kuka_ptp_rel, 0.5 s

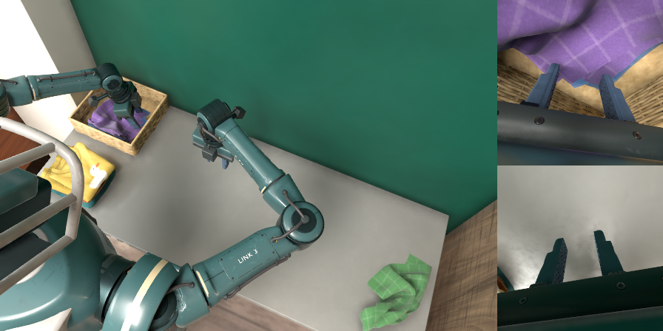R joints 89 40 -83 103 -91 95 67, 461 -155 967, 3 0 -100, -7 -100 0, 36. L joints 81 33 -100 70 92 -63 -30, 577 190 811, 11 -15 -98, 92 40 4, 53. Torso joints 371. Base. Camera -15 -396 1911, 46 15 -88, 39 -92 5

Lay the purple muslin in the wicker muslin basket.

R: PTP_REL {A1 -0.02, A2 -0.09, A3 -0.02, A4 -0.18, A5 0.00, A6 0.00, A7 -0.09}
L: PTP_REL {A1 -1.01, A2 -0.56, A3 0.05, A4 -1.13, A5 -0.25, A6 0.68, A7 -0.51}
